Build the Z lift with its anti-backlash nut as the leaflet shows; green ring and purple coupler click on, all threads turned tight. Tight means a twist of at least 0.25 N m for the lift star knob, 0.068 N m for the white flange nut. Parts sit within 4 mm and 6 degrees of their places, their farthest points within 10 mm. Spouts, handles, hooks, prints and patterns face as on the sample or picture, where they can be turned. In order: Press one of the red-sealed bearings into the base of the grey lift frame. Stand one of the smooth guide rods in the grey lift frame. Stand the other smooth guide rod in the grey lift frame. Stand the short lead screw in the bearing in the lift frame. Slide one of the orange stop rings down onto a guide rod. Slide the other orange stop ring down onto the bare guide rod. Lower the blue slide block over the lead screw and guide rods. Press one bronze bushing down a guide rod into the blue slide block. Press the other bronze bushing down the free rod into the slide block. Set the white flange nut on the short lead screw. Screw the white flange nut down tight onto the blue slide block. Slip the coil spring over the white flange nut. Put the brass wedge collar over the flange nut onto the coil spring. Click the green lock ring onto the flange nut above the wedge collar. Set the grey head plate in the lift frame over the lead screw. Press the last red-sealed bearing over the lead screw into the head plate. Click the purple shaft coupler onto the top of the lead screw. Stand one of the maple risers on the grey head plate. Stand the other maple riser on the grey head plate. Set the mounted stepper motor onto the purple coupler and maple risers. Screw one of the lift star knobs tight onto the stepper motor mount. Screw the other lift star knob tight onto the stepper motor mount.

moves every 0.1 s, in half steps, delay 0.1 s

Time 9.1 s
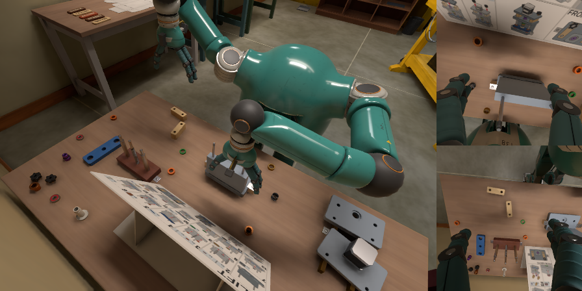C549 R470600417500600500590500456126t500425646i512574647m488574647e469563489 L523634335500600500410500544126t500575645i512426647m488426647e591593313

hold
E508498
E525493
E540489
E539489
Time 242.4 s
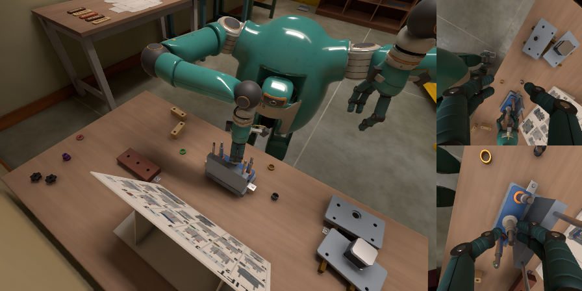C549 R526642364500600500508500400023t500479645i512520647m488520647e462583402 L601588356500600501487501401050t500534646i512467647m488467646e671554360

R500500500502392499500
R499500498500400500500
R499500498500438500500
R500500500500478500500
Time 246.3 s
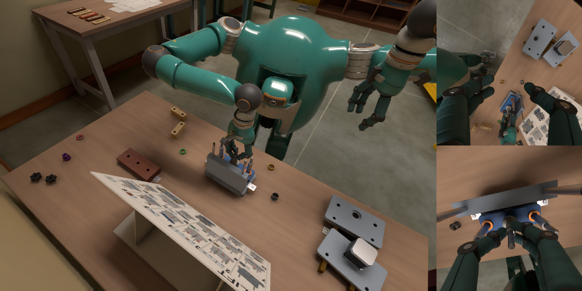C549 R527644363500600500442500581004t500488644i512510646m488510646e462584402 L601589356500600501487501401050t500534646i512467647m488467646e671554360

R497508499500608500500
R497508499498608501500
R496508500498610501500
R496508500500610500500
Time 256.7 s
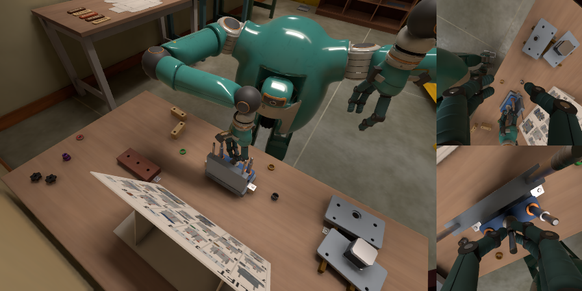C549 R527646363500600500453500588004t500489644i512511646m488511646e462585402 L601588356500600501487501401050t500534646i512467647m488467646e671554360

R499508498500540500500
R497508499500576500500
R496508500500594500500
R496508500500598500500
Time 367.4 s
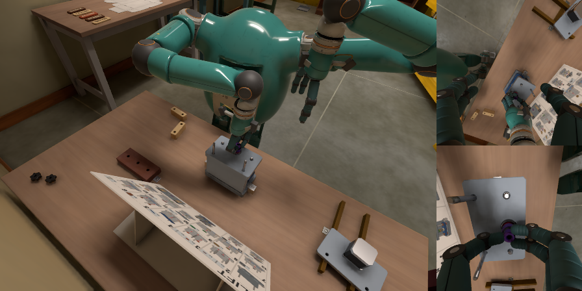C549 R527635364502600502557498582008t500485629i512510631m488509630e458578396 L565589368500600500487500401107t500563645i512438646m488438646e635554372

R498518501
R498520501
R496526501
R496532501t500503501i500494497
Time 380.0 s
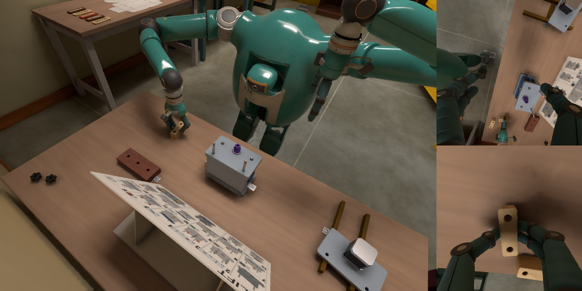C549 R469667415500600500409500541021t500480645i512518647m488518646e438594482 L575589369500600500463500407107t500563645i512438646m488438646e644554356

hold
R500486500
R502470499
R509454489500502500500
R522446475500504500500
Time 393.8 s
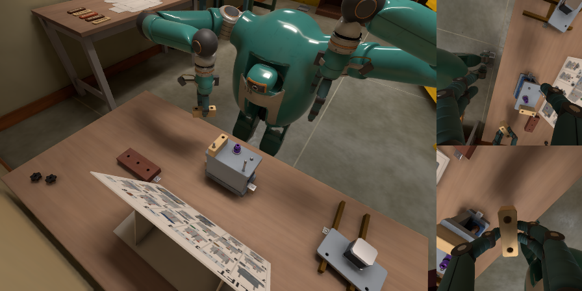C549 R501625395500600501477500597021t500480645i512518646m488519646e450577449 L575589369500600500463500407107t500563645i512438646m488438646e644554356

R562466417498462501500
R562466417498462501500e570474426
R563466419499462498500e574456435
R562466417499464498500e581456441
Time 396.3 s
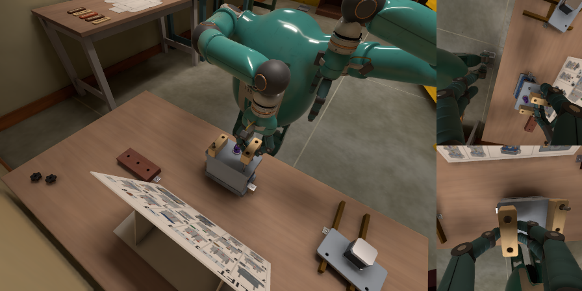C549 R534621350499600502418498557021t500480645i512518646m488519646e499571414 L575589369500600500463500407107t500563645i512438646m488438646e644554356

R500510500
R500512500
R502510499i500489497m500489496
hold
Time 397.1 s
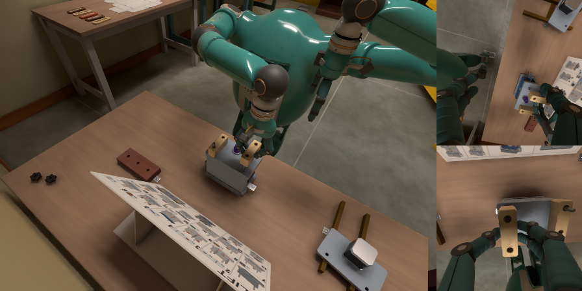C549 R534623350499600502418498557021t500480645i512518647m488519646e498572414 L575589369500600500463500407107t500563645i512438646m488438646e644554356

R500532500
R500538500
R500534500
R500522500
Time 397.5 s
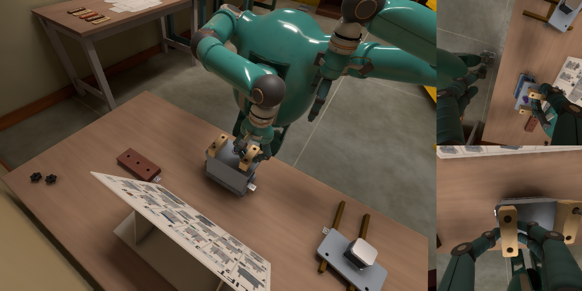C549 R534631350499600502418498557021t500480645i512518647m488519646e497576414 L575589369500600500463500407107t500563645i512438646m488438646e644554356

hold
hold
R500500500
R500504500 L500500500
R500508500
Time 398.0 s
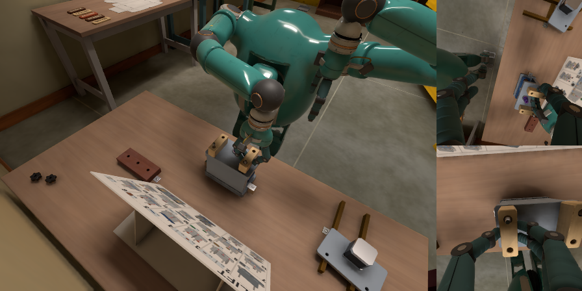C549 R534632350499600502418498557021t500480645i512518647m488519646e497577414 L575589369500600500463500407107t500563645i512438646m488438646e644554356

R500510500
R500510500
R500510500
R500508500
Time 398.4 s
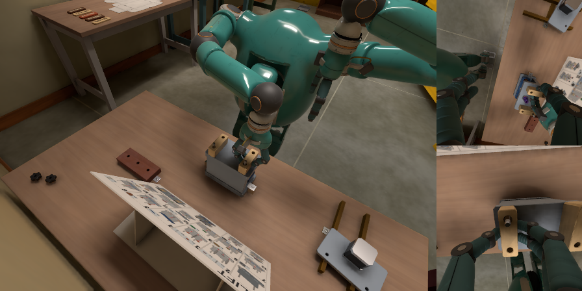C549 R534634350499600502418498557021t500480645i512518647m488519646e497578414 L575589369500600500463500407107t500563645i512438646m488438646e644554356

R500508500
R500512500
R500500500
hold
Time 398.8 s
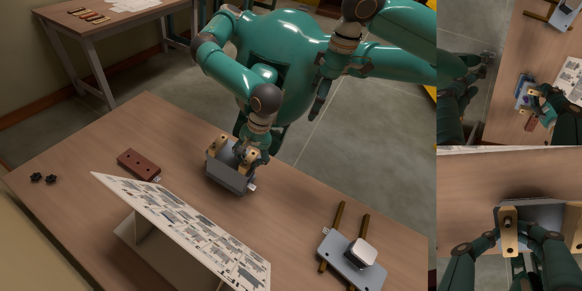C549 R534634350499600502418498557021t500480645i512518647m488518646e497578414 L575589369500600500463500407107t500563645i512438646m488438646e644554356

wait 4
Rt500511496i500490497m500490497
Rt500505499i500496499m500496499
Rt500499500i500501500m500501500
Rt500498500i500502500m500502500
Rt500497500i500503500m500503500
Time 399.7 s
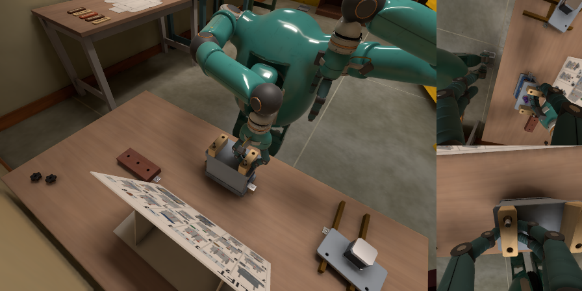C549 R534634350499600502418498557024t500478645i512519647m488520646e497578414 L575589369500600500463500407107t500563645i512438646m488438646e644554356

Rt500497500i500504500m500504500
Rm500503500
Ri500504500
Rt500499500i500502500m500502500
hold
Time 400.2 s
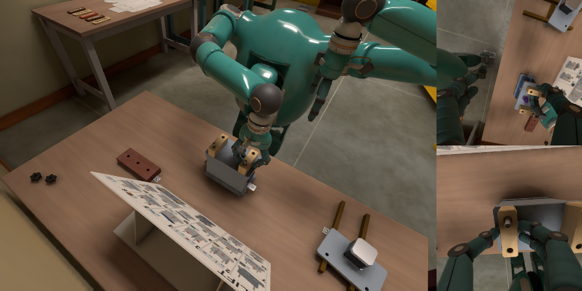C549 R534634350499600502418498557032t500475645i512524647m488524646e497578414 L575588369500600500463500407107t500563645i512438646m488438646e644554356

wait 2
Lt500501501i500499501m500499501
Lt500505501i500495501m500495501
Lt500509501i500491501m500491501
Lt500509500i500490500m500490500
Lt500507499
hold
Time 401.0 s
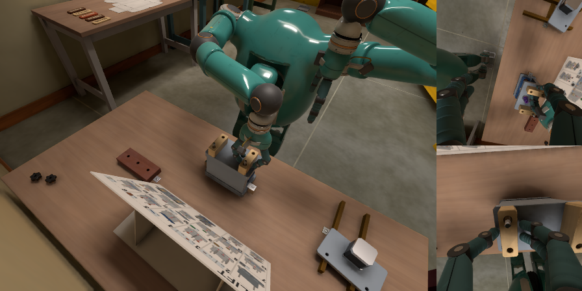C549 R534634350499600502418498557033t500475645i512525647m488525647e497578414 L575589369500600500463500407126t500572646i512427647m488428647e644554356

hold
hold
R500476500 L509512482500502500500t500497500i500503500m500502500
R498448501500502500500t500496500i500504500m500504500 L518526459500506500500t500489500i500511500m500511500
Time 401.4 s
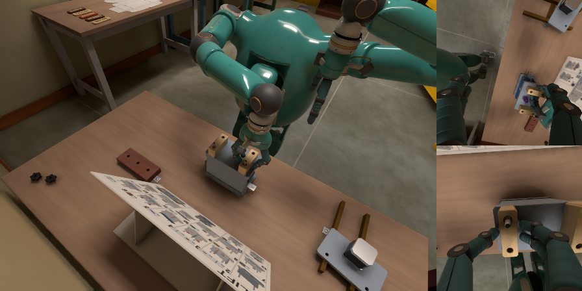C549 R534634350499600502418498557033t500475645i512525647m488525647e497577414 L575589368500600500463500407126t500575645i512426647m488426647e645555356

R493426512500514500500t500491500i500508500m500508500 L527540440500510500500t500488500i500511500m500512500
R485420527501526502500t500492500 L534550429500512500500t500490499i500510499m500511499
R467432551500540500500 L537554422500512500500t500493499i500510499m500510499
R453454573500548500500 L535554420498512501500t500494500i500511500m500511500
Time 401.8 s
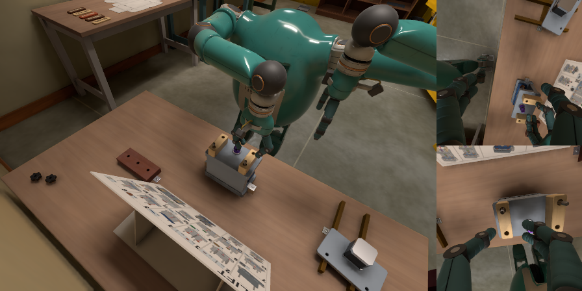C549 R532618354499600502427498568048t500467645i512531647m488532647e490568417 L582598355500600500456500410104t500561645i512439647m488440647e654561358

R443468584500550500500 L534554422497512499500t500495500i500512500m500512500
R445470586500552500500e412472559 L535554420497514499500t500494500i500512500m500512500
R445470586501552502500e422460567 L537554419500514500500t500493500i500510500m500505500
R445470586503552501500e429464570 L538554421500512500500t500492500i500505500m500505500
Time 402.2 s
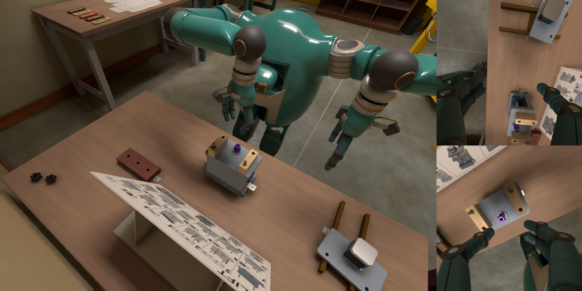C549 R520610372500600501458499591050t500466645i512533647m488533647e470562431 L590610337500600500447500415083t500554645i512454647m488454647e659565360

R445472586502552499500 L537554422497512499500t500491500i500503500m500504500
R445472586502552499500 L535554420497512499500t500501500i500501500m500501500
R445470586500552500500 L535552420498512501500t500494500i500508499m500508499
R445472586500550500500 L537554422500514500500t500499500i500501500m500501500
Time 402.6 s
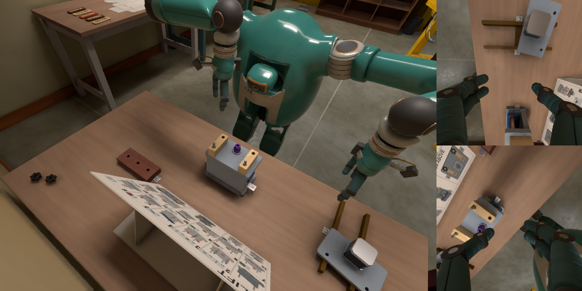C549 R508603391500600500496500600050t500466645i512533647m488533647e456557448 L598622320500600500440500420074t500548646i512457647m488457647e660569359

R445472586502550499500 L537554422499514498500t500495500
R446472585503552501500 L534554422497512499500e479518483
R445470583503552501500 L535554423497512499500
R445470583500550500500 L534548426497512499500
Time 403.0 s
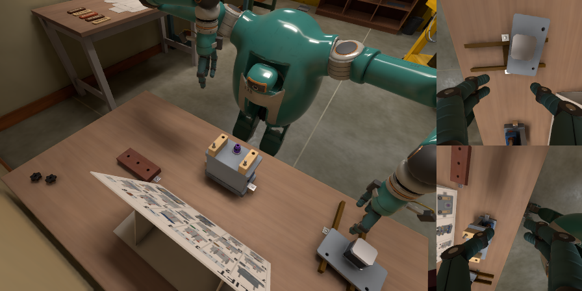C549 R495597410500600500535500594050t500466645i512533647m488533647e448553469 L606634302500600501432500426068t500544646i512459647m488459647e656574356

R447472582500550500500 L527542440499510498500
R450472580502548499500 L519530456498508501500
R458476567502538499500 L510516476498504501500
R469482547500528500500 L503504493
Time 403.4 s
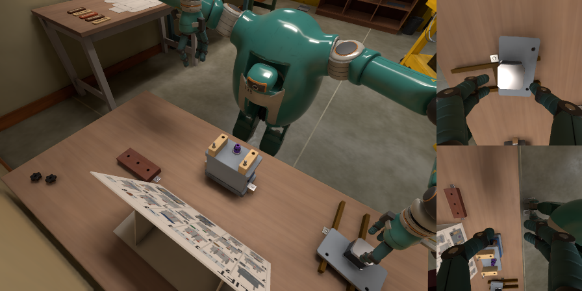C549 R484590427501600500566500575050t500466645i512533647m488533647e445551490 L611642290499600500428500431068t500543646i512459647m488458647e651579353

R485490525500516500500
hold
hold
hold
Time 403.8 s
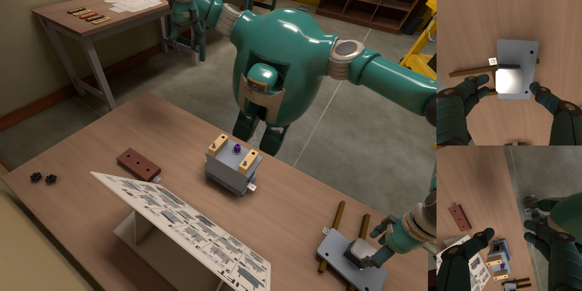C549 R481588432501600499573500568050t500466645i512533647m488533647e445551495 L611642290500600500427500431068t500543646i512459647m488458647e651579353

L497520502500498500500
L494542506
L496560505500498500500
L499562503
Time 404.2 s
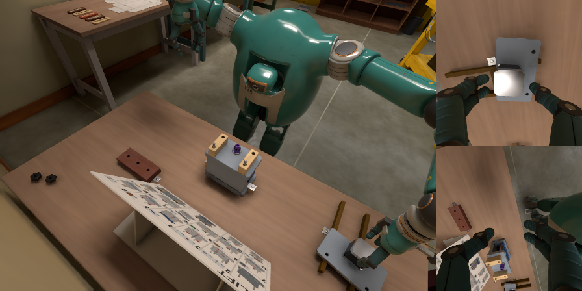C549 R481588432501600500573500568050t500466645i512533647m488533647e445551494 L610648291500600500428500430068t500543646i512459647m488458647e651582352

L501552502
L500536500
R498500501 L500516500
hold
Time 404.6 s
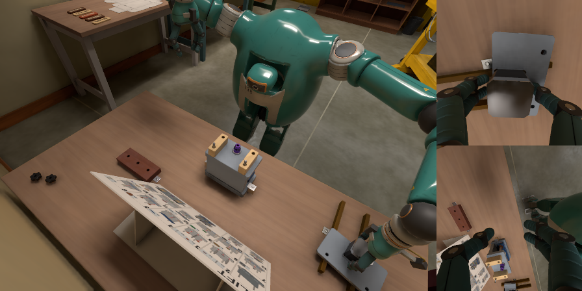C549 R481588432501600500573500568050t500466645i512533647m488533647e445551494 L610658291500600500429500430068t500543646i512459647m488458647e650585352

hold
hold
Lt500496500i500504500m500504500
Lt500495500i500505500m500505500
L499500498t500495500i500505500m500505500
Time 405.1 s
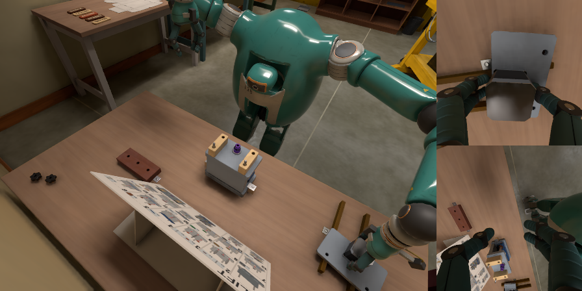C549 R481588432501600500573500568050t500466645i512533647m488533647e445551495 L611658291500600500429500430062t500541646i512461647m488461647e650585352

Lt500495500i500505500m500505500
Lt500495500i500505500m500505500
Lt500495500i500505500m500505500
Lt500495500i500505500m500505500
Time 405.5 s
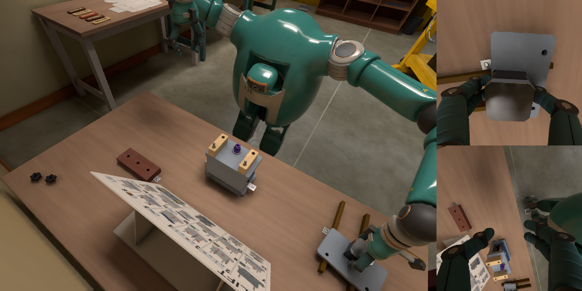C549 R481588432501600500573500568050t500466645i512533647m488533647e445551494 L610658291500600500429500430052t500535646i512466647m488466647e650585352

Lt500499500i500501500m500501500
Lt500487497i500510498m500510498
Lt500474492i500520495m500520495
Lt500466487i500527492m500527492
L500500500
Lt500467487i500528492m500528492
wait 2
L500486500
L497468502
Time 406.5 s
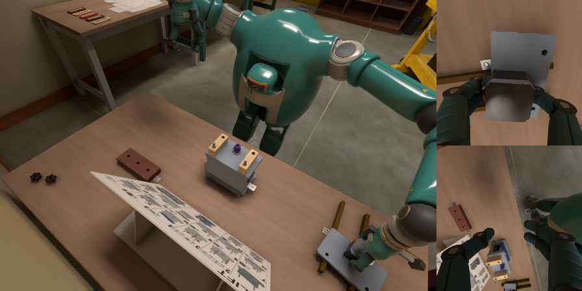C549 R481588432501600500573500568050t500466645i512533647m488533647e445552494 L610658291500600500428500430048t500532645i512467646m488467646e650585352

L485448513500498500500
L467436527500496500500
L448438545498496501500
L434444557498496501500
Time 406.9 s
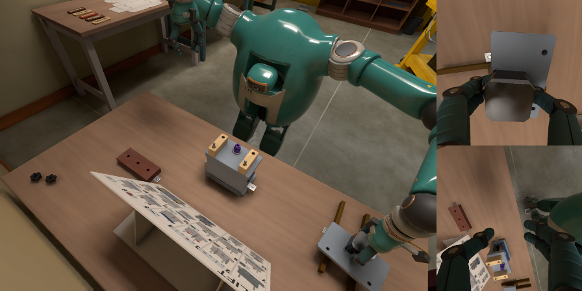C549 R481588432501600500573500568050t500466645i512533647m488533647e445551495 L606647295500600500430500429048t500532645i512467646m488467646e652580353

L429448563500496500500
L426450562502496499500
L424450563501494502500
L427450564501494502500e476480492
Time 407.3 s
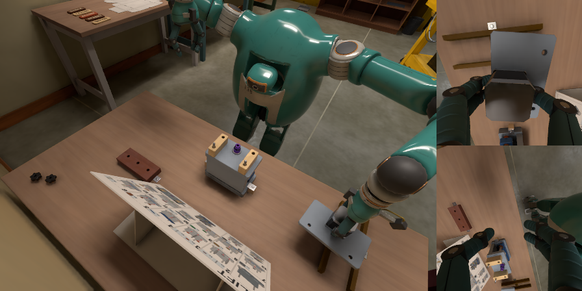C549 R481588432501600500573500568050t500466645i512533647m488533647e445551494 L590637308500600500432500427048t500532645i512467646m488467646e649576352

L429450563e469480490
L427450564500496500500e462484487
L427452564e457486486
L427448564501496502500e453482488
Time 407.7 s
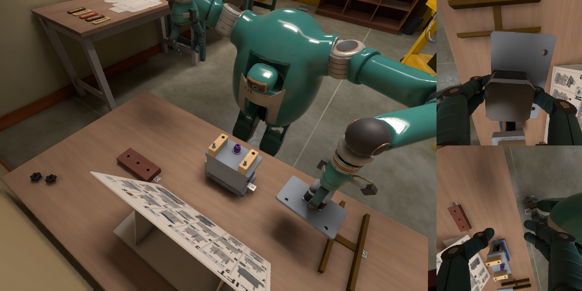C549 R481589432501600500573500568050t500466645i512533647m488533647e444552494 L576628321500600500435500424048t500532645i512467646m488467646e644573350

L427448564501494502500
L429452563
L427452564502496499500
L427450564500496500500
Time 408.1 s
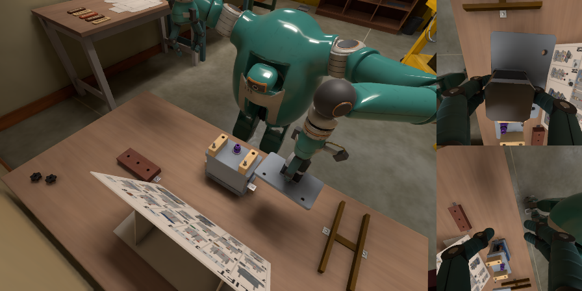C549 R481588432501600500573500568050t500466645i512533647m488533647e445552494 L558616336500600500437500422048t500532645i512467646m488467646e628569347

L427450564500496500500
L427454564500496500500
L424462566501494502500
L425476568
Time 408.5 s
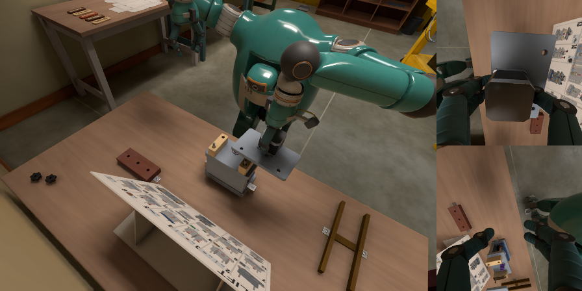C549 R481588432501600500573500568050t500466645i512533647m488533647e445552494 L542606350501600500440500420048t500532645i512467646m488467646e611564347

L431506562500496500500
L443536551500496500500
L465552531
L487548513499498503500e492518498
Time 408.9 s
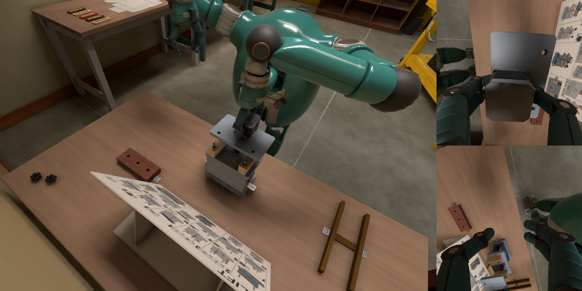C549 R481588432501600500573500568050t500466645i512533647m488533647e445552494 L527610363501600500443501418048t500532645i512467646m488467646e598566349

L498530504e501508497
Le502500499
L500498500500500500500
hold
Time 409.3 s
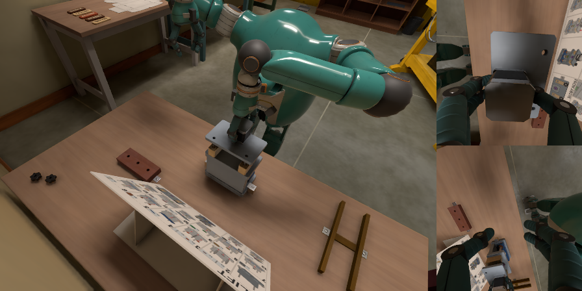C549 R481589432501600500573500568050t500466645i512533647m488533647e444552494 L527616364500600500443500418048t500532645i512467646m488467646e598568348

hold
hold
L500506500
L501514502498500501500
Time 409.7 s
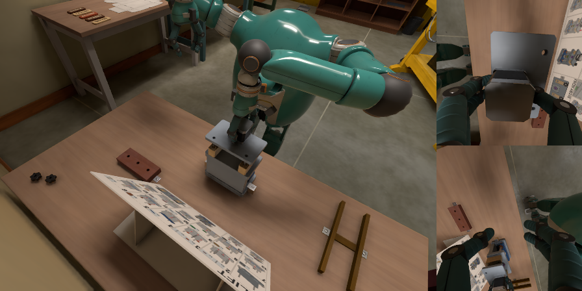C549 R481588432501600500573500568050t500466645i512533647m488533647e444552494 L527616363500600500443500418048t500532645i512467646m488467646e598568348

L501510502
hold
hold
L500498500
L500502500
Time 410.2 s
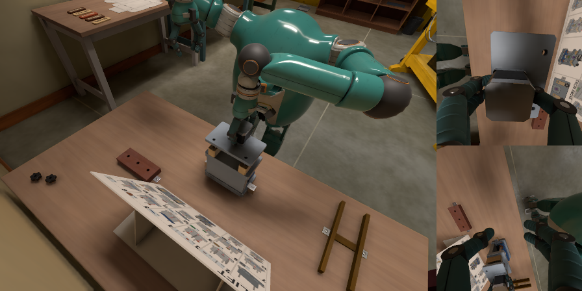C549 R481588432501600500573500568050t500466645i512533647m488533647e444552494 L527618364500600499443499418048t500532645i512467646m488467646e599568348

L500506500
L500508500
L500508500
L500504500
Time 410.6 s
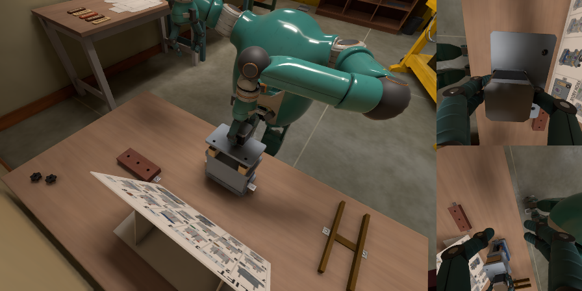C549 R481588432501600500573500568050t500466645i512533647m488533647e444552494 L527619364500600499443499418047t500532645i512467646m488467646e599569348

hold
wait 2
L500498500
L500502500
L500504500
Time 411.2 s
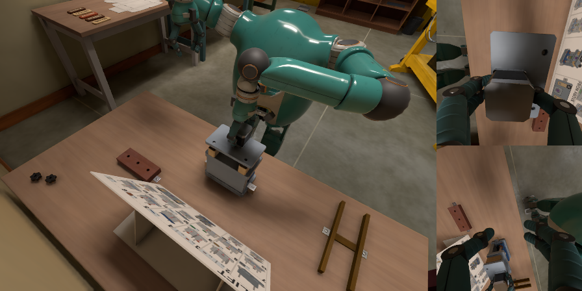C549 R481588432501600500573500568050t500466645i512533647m488533647e444552494 L527620364500600499444499417048t500532645i512467646m488467646e599570348

L500506500
L500506500
L500506500
hold
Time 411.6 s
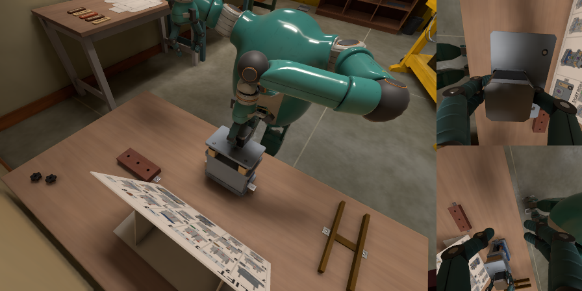C549 R481588432501600500573500568050t500466645i512533647m488533647e444552494 L527622364500600499444499417048t500532645i512467646m488467646e599571348

hold
hold
L500504500
L500510500
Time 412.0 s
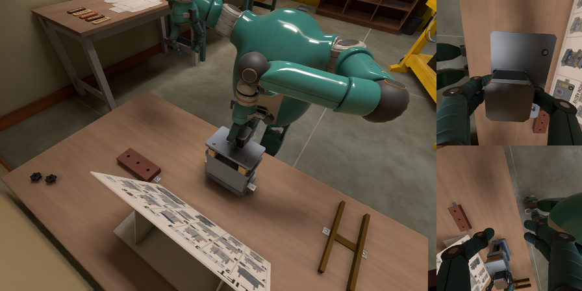C549 R481588432501600500573500568050t500466645i512533647m488533647e444552494 L527623364500600499444499417048t500532645i512467646m488467646e599571348

L500516500
L502520499
L503526501
L504530499
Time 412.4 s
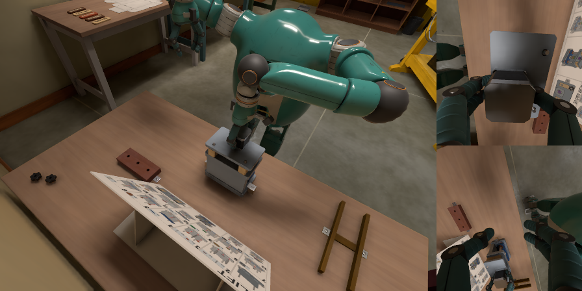C549 R481588432501600500573500568050t500466645i512533647m488533647e445552494 L527624364499600499444499417047t500532645i512468646m488467646e599572347

L506534498
L506536498
hold
L505534497
L505532497
hold
